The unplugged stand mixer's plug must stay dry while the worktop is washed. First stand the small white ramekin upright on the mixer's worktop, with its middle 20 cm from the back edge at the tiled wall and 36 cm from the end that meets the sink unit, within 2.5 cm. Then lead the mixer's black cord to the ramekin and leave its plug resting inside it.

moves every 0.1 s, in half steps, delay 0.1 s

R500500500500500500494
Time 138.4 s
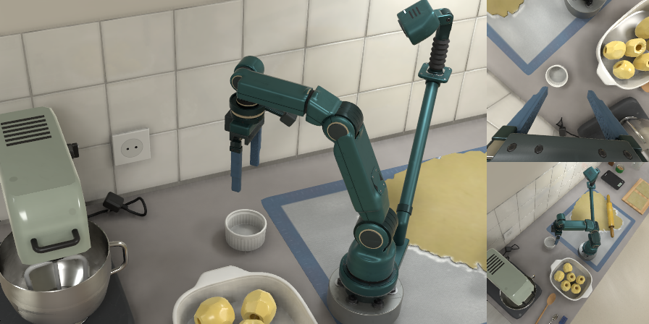C537 R508752565500600500459500409080

R505510509500496504500
R509528522504492511484
R520550543506486520500
R529572560509478528475
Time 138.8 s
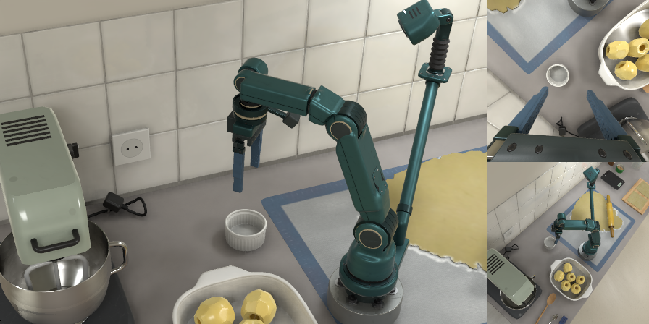C537 R509754567497600501462499408065

R535588572511474534500
R536596577511472536492
R529604574513474533500
R518610564513478528497
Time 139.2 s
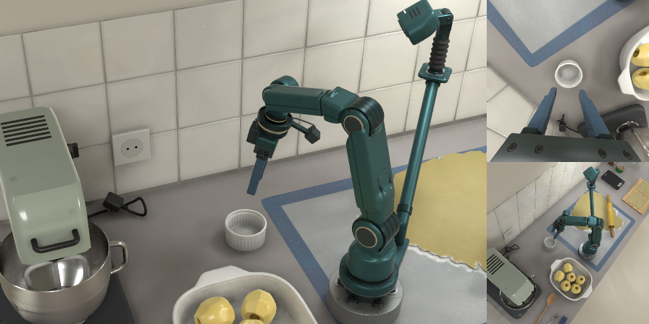C537 R514768578477597503476497403045

R505602546510484520500
R494586531
R492558516
R495532506
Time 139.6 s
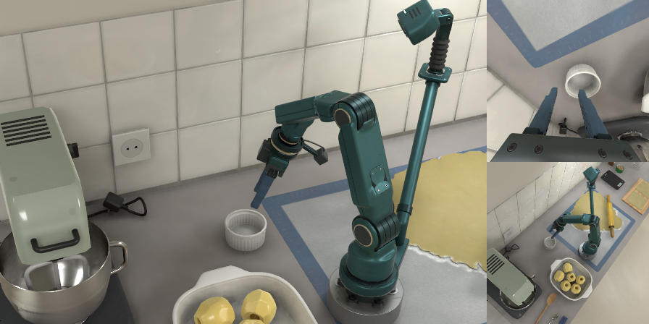C537 R515784585466594505484500401042

hold
hold
hold
R499502502
R495516502
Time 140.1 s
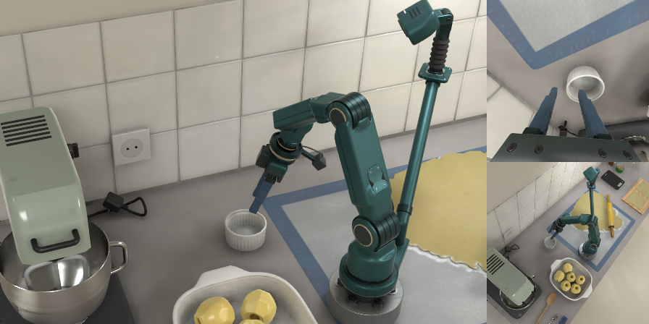C537 R514787586466594505484500401042

R490530502500500500489
R484544501
R484548501500500500489
R484544501
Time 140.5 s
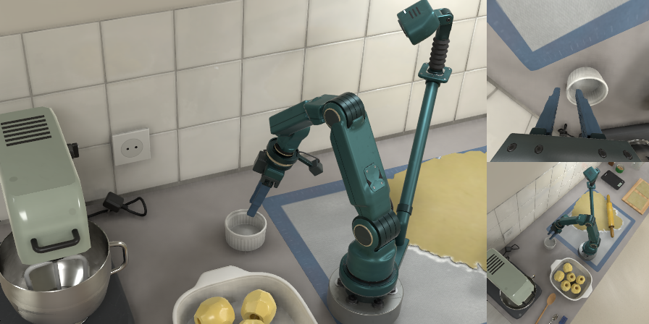C537 R512791586466594505484500401022

R488536503
R490524502
hold
hold
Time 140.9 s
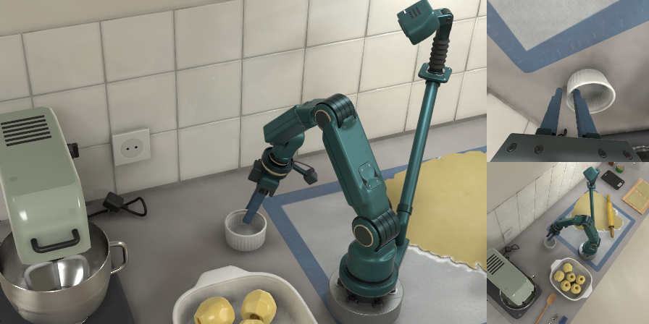C537 R510797587466594505484500401022

R500502500500500500484
hold
hold
hold
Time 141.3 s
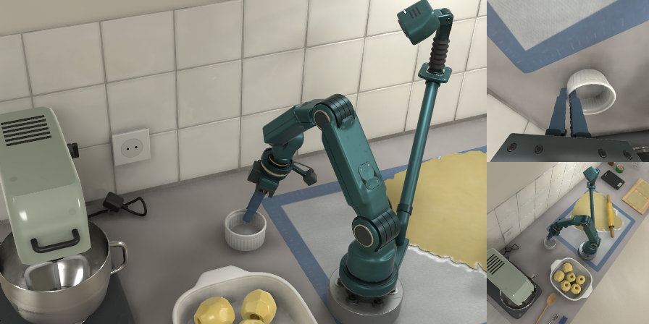C537 R510797586466594505484500401007

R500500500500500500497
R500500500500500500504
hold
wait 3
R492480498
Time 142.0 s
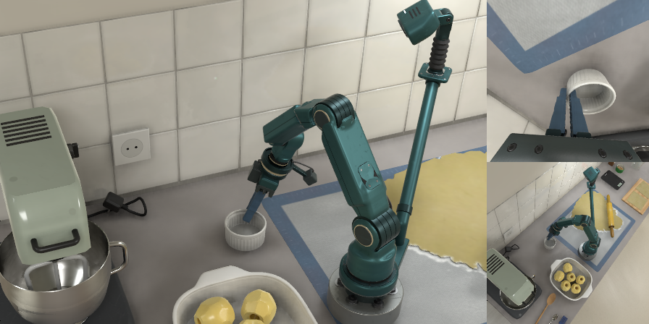C537 R510797586466594505484499401006

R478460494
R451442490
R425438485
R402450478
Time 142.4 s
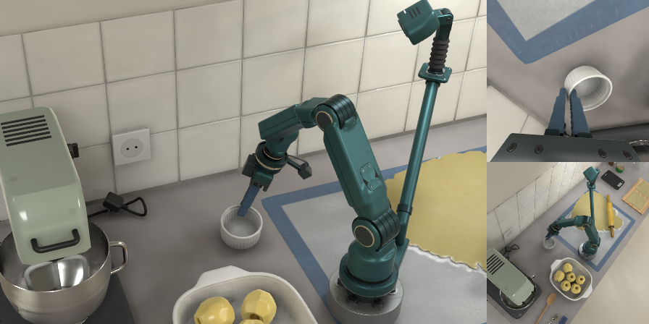C537 R506791585466594505484500401010

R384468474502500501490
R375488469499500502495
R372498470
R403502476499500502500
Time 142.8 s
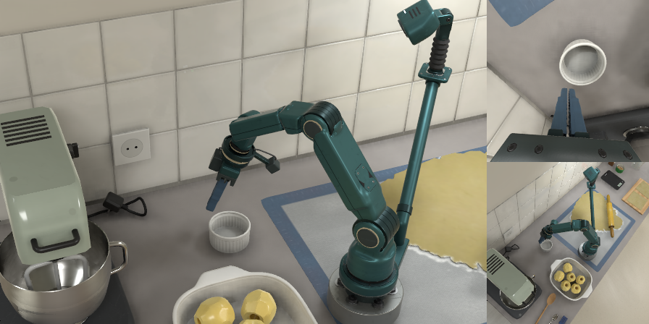C537 R488786581467594505485500401003

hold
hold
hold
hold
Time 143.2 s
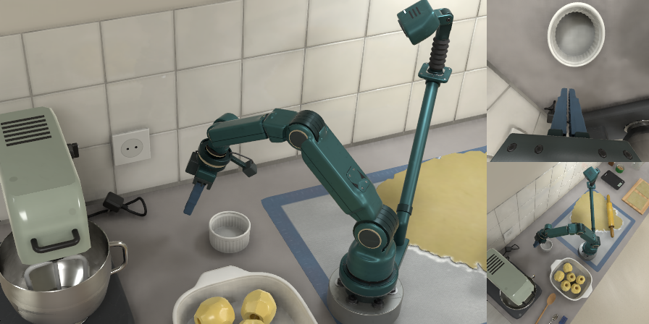C537 R478786579467594505484500401003

hold
R521500503500500500507
R543500507500500500522
R575500515
R597500520500500500512
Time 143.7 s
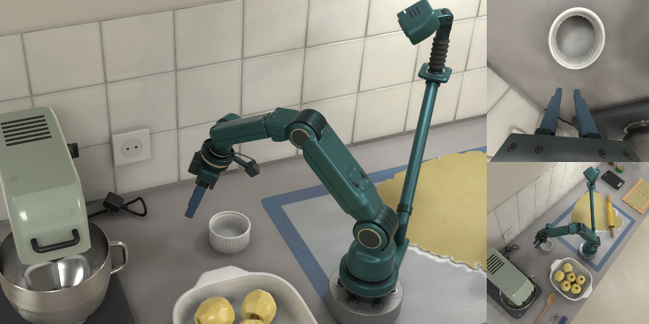C537 R481786579466594505485500401025

R610500521
R608500520500500500505
R588500515
R566502511
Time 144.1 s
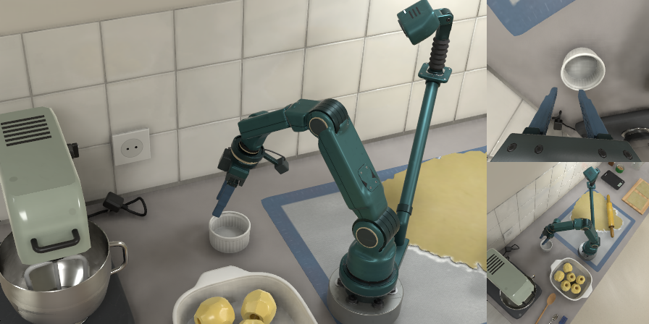C537 R497786583466594505485500401042

R537502506
hold
hold
hold
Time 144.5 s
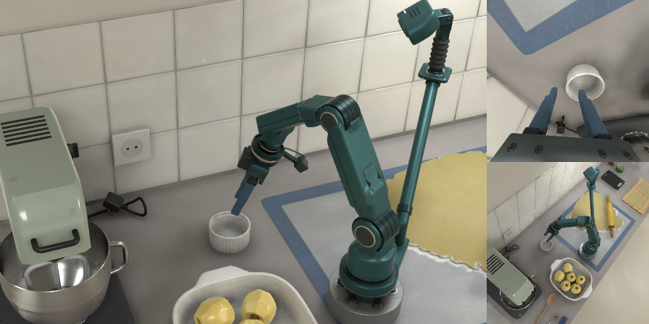C537 R505787584466594505485500401042

R502500501
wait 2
R495516502
R490530502500500500489
R486546502
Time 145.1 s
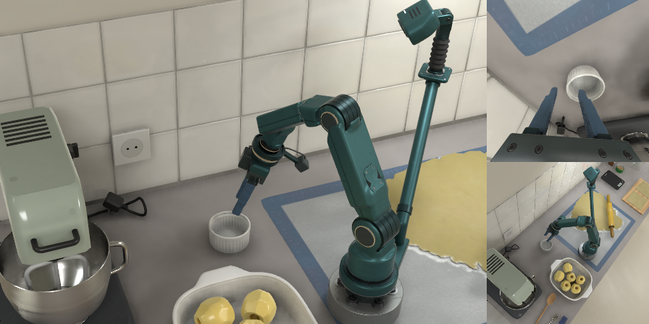C537 R505787584466594505485500401042

R483550503500500500489
R484546501
R488538503
R493524501
